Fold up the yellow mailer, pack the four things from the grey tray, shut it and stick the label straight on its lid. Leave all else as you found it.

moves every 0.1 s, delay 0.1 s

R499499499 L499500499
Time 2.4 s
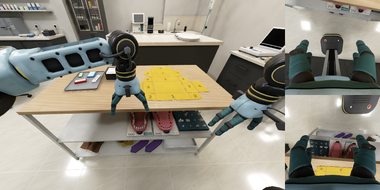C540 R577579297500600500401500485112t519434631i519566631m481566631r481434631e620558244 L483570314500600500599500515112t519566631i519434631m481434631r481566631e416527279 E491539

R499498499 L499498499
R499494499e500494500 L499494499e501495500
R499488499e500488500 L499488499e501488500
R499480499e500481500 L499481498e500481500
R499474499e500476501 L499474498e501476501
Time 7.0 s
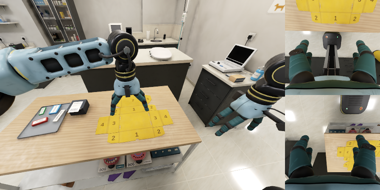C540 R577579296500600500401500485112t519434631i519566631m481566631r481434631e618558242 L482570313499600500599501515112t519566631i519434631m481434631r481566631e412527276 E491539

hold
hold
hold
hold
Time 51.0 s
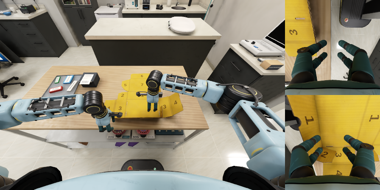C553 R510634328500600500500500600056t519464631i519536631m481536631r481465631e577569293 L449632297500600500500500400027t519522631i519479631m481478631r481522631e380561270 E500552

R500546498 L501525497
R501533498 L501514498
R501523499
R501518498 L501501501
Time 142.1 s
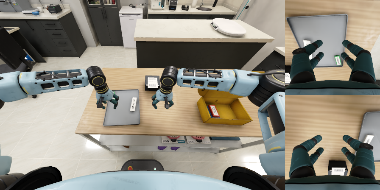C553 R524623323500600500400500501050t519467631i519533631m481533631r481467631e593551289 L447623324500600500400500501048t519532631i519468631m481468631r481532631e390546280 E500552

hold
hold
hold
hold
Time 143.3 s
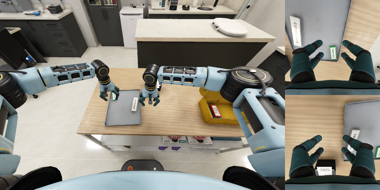C553 R503626331500600499400500504050t519467631i519533631m481533631r481467631e573554296 L444628345500600499401500483048t519532631i519468631m481468631r481532631e396550287 E500552

R439533517 L498541524502494500500e527524514
R453545513501503501500 L499524511e514513505
R471540507 Le505506501
R486523503502501501500
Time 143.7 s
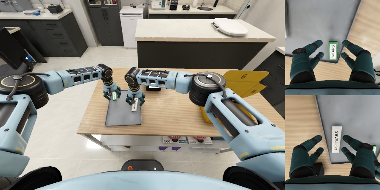C553 R484637337501600498400501509050t519467631i519533631m481533631r481467631e549561298 L443641354500600499403500476048t519532631i519468631m481468631r481532631e406557293 E500552

L501499499
hold
hold
hold
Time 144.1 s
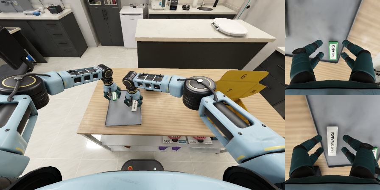C553 R481640338500600500400500509050t519467631i519533631m481533631r481467631e543564297 L443641354500600500403500476048t519532631i519468631m481468631r481532631e406557293 E500552

R501500499
hold
R502500499
hold
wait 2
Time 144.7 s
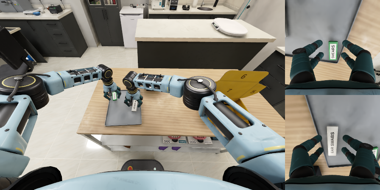C553 R482641338500600500400500509050t519467631i519533631m481533631r481467631e543564297 L443641354500600500403500476048t519532631i519468631m481468631r481532631e406557293 E500552

L499502505t500495500i500505500m500505500r500495500
L497505511
L495508517t500495500i500505500m500505500r500495500
L495509518t500494500i500505500m500505500r500495500
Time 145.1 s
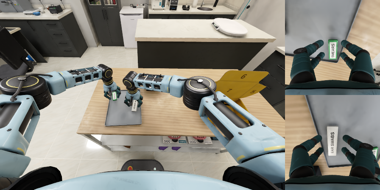C553 R482641338500600500400500509050t519467631i519533631m481533631r481467631e543564297 L443642356500600500403500476040t519528631i519471631m481471631r481529631e407558293 E500552

L496508516t500494500i500505500m500505500r500495500
L497508512t500494500i500505500m500505500r500495500
L498506507t500494500i500505500m500505500r500495500
L499505503t500494500i500505500m500505500r500495500
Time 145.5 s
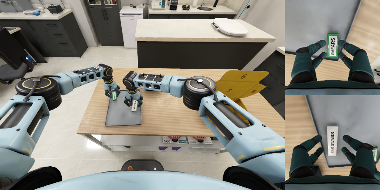C553 R482641338500600500400500509050t519467631i519533631m481533631r481467631e543564297 L441645362500600499403500476028t519521631i519477631m481477631r481523631e413562295 E500552

L500504500t500494500i500505500m500505500r500495500
L500504499t500494500i500505500m500505500r500495500
L501504499t500494500i500505500m500505500r500495500
L501504499i500505500m500505500r500495500
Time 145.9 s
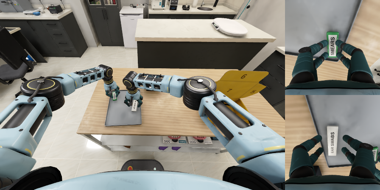C553 R482641338500600500400500509050t519467631i519533631m481533631r481467631e543564297 L441647362500600500403500476015t519513631i519482631m481482631r481518631e415563295 E500552

L501504499i500505500m500505500r500495500
L501504499i500505500m500505500r500495500
L505502499t500498499i500503499m500503499r500498499
L509502500t500494498i500508497m500508497r500492497
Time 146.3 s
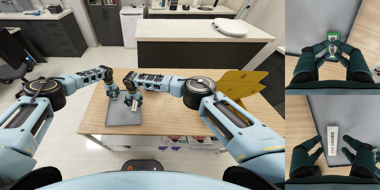C553 R482641338500600500400500509050t519467631i519533631m481533631r481467631e543564297 L441648363500600500403500476006t519510631i519488631m481488631r481512631e416564296 E500552

R501500500 L513502501t500491496i500513494m500513494r500488494
L514501502r500489495
Lt500505502i500497502m500497502r500503502
L506497499t500512502i500490502m500489503r500510503
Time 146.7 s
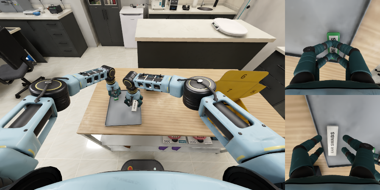C553 R482641338500600500400500509050t519467631i519533631m481533631r481467631e543564297 L444648363500600500403500476000t519505629i519493629m481494628r481506628e419565296 E500552

L502485499t500520502i500479502m500478503r500522503
L501472499t500527500i500476501m500475501r500523501
L500472499t500519500i500483500m500482500
Lt500508500
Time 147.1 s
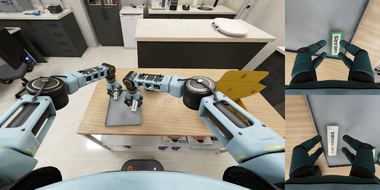C553 R482641338500600500400500509050t519467631i519533631m481533631r481467631e543564297 L445643364500600500403500476039t519529631i519473631m481473632r481526631e418563296 E500552

Lm500497500
hold
Lt500499500
hold
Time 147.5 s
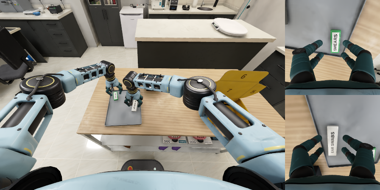C553 R482641338500600500400500509050t519467631i519533631m481533631r481467631e543564297 L445641364500600500403500476048t519533631i519468631m481468631r481532631e416561296 E500552

L501499498
R501501498 L501500496t500499500i500501500m500502500r500499500
R500508498500501500500t500504499i500493499m500493499r500507499 L501505488t500495499i500507499m500508499r500493499e495499500
R499517498500503500500t500502500i500498500m500498500r500502500 L501511479t500499500i500501500m500501500r500499500e486498495
R499521498t500506500i500491499m500491499r500509499 L501517474t500494499i500509499m500509498r500491499e483500493
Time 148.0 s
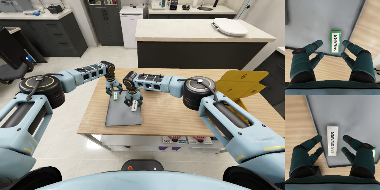C553 R481641338500600500400500509048t519468631i519532631m481532631r481468631e543565297 L445641363500600500403500476045t519531631i519469631m481470631r481531631e415561296 E500552

R500520498t500500501i500501501m500501501r500499501 L501519474t500501500i500499500m500498500r500501500e486503494
R500518498 L501520481
R501515499t500504500i500496500m500496500r500504500 L501519490t500496501i500504501m500504501r500496501
R501510499i500495500m500495500r500505500 L501513496t500496501i500504501m500504501r500496501
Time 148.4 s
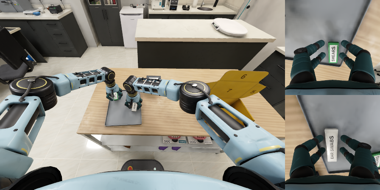C553 R481648337500600500401500512042t519470631i519528631m481529631r481471631e540568295 L445647355500600500403500476041t519529631i519472630m481472631r481528630e410561294 E500552

Lt500495500m500505500
Rt500505500i500495500m500495500r500505500 Lt500494500i500505500m500506500r500495500
Rt500504500i500495500m500495500r500505500 Li500506500m500506500r500494500
Rt500499500i500500501m500495500r500505500 Lt500495500
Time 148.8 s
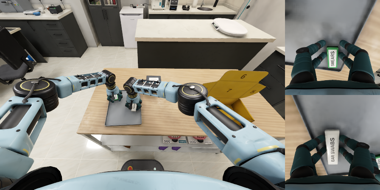C553 R481651338500600500401500512033t519475631i519524631m481525631r481475631e539570295 L445651355500600500403500476031t519524631i519476631m481477631r481524631e411563294 E500552

Rt500503500i500494499m500495499r500505499 Lt500495500i500506500m500500499r500499500
Rt500509497i500486495m500486495r500514495 L500501499t500495500i500506500m500500499r500500499
Rt500515495i500477492m500479492r500522492 Lt500495500i500506500
Rt500515495i500477491m500477491r500523491 Lt500495500i500506500
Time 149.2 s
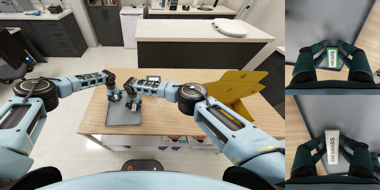C553 R481651338500600500401500512030t519477631i519523631m481523631r481477631e539570295 L445651355500600500403500476017t519517631i519483631m481477631r481523631e411563295 E500552

Lt500495500i500506500
Lt500495500i500506500
R502501499 Lt500495500i500505500
Lt500495500i500505500
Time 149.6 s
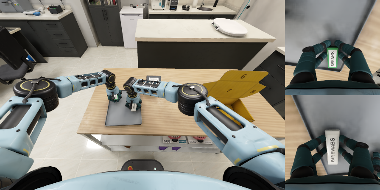C553 R481651338500600500401500512028t519478630i519522631m481522631r481478631e539570295 L445651355500600500403500476006t519511631i519490631m481477631r481524631e411563294 E500552

Lt500495500i500505500
Lt500498499i500504498m500505499r500495499
L501501499t500493496i500512494m500514496r500487496
Lt500488493i500519488m500522492r500479492
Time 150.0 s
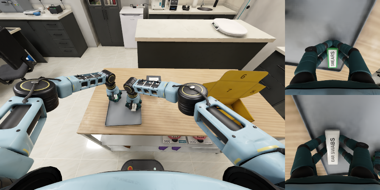C553 R481651338500600500401500512028t519478630i519522631m481522631r481478631e539570295 L445651355500600500403500476000t519507631i519494631m481478631r481523631e411563294 E500552

R502500499 L501499499t500487493i500520488m500523491r500477491
R502493499 L501491499r500478492
R502485499 L501482498
R502484498 L502481498
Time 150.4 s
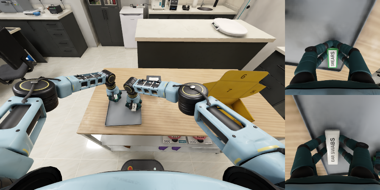C553 R481650338500600500401500512028t519478630i519522631m481522631r481478631e540570295 L445650355500600500403500476000t519506630i519495630m481479631r481522630e410563294 E500552

L501487497
R502495498
Lt500490494i500517489m500521492r500479492
Lt500496498i500508496m500511497r500489497
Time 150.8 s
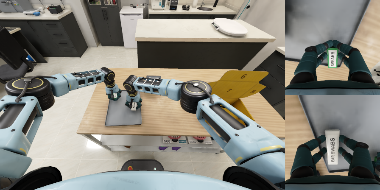C553 R481647337500600500401500512028t519478630i519522631m481522631r481478631e541568296 L445646354500600500403500476000t519506630i519495630m481479631r481522630e408560294 E500552

Lt500502500i500500499m500503499r500497499
hold
Lr500496499
hold
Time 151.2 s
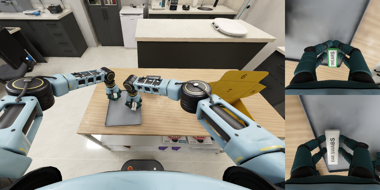C553 R481647337500600500401500512028t519478630i519522631m481522631r481478631e541568296 L445646354500600500403500476000t519508630i519494630m481478631r481523630e409560294 E500552

Lt500494498i500509496m500512497r500488497
Lt500489495i500516491m500521493r500479493
Lt500490495i500514492m500519493r500481494
Lt500498499i500504498m500508498r500492498
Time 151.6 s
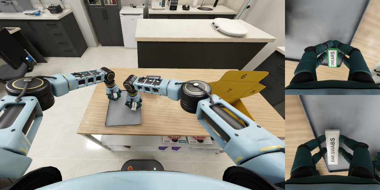C553 R481647337500600500401500512028t519478630i519522631m481522631r481478631e541568296 L445646354500600500403500476000t519507629i519495629m481479631r481522630e409560294 E500552

Lt500502500i500499500m500503499r500497499
hold
Lm500504499r500496499
Lt500497499i500504498m500508498r500492498
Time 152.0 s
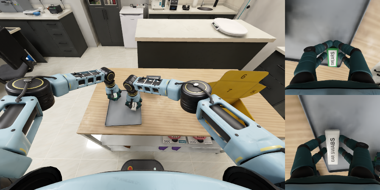C553 R481647337500600500401500512028t519478630i519522631m481522631r481478631e541568296 L445646354500600500403500476000t519509630i519494629m481478631r481523631e409560294 E500552

Lt500492497i500512494m500517495r500484495
Lt500488494i500518490m500523491r500477491
Lt500495498i500509496m500513496r500486496
Lt500501501i500499501m500503499r500496499
Lt500502501i500498501
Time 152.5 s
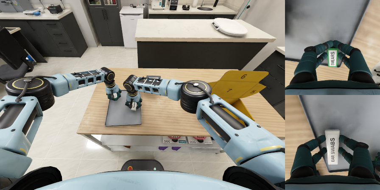C553 R481647337500600500401500512028t519478630i519522631m481522631r481478631e541568296 L445646354500600500403500476000t519507629i519496628m481479631r481522631e409560294 E500552

Lr500496499
hold
Lt500494497i500508495m500512496r500488496
Lt500489494i500516491m500521492r500480493
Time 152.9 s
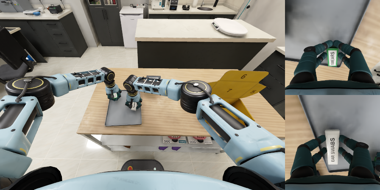C553 R481647337500600500401500512028t519478630i519522631m481522631r481478631e541568296 L445646354500600500403500476000t519509630i519494630m481478631r481523631e409560294 E500552

Lt500488494i500518490m500523491r500478492
Lt500495498i500508496m500513496r500487496
Lt500502501i500498501m500503499r500497499
hold
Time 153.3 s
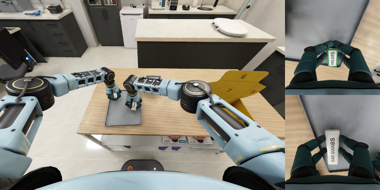C553 R481647337500600500401500512028t519478630i519522631m481522631r481478631e541568296 L445646354500600500403500476000t519507629i519496628m481479631r481522630e409560294 E500552

hold
Li500501500m500505499r500495499
Lt500494497i500509495m500514496r500486496
Lt500488494i500517490m500522492r500478492
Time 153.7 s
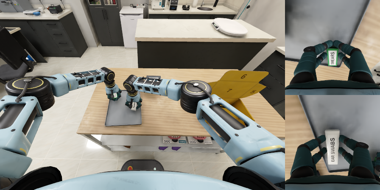C553 R481647337500600500401500512028t519478630i519522631m481522631r481478631e541568296 L445646354500600500403500476000t519509630i519494629m481478631r481523630e409560294 E500552

Lt500489495i500516491
Lt500497499i500505498m500511497r500489497
Lt500502501i500498501m500503499r500497499
Lt500502501i500498501
Lr500496499
